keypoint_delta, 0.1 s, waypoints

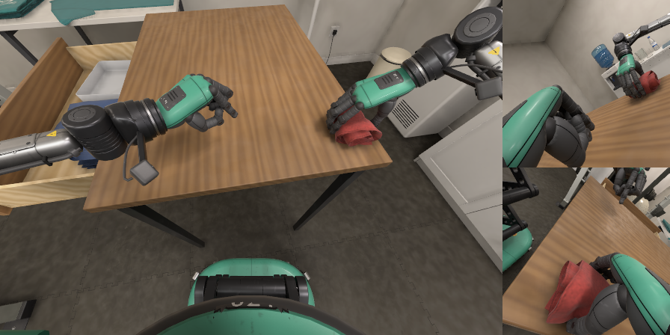R 253 329 311, -3 100 0, -100 -3 -6, 80, tips 16 2 125, 21 96 125, 4 97 125, -13 96 121, -28 98 106. L -41 258 283, 58 70 41, -57 71 -41, 0, tips 21 -44 81, 17 -48 125, 6 -44 74, -10 -40 66, -22 -39 60. Base. Head 0 46. Camera 1185, 0 86 51, 100 0 0

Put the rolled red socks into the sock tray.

R499500500472499499529501502t499516500i500485500m500484500r500485500l501489503 L500500500500500500500500500t500500500i500500500m500501500r500500500l500500500 B500500500 E500495
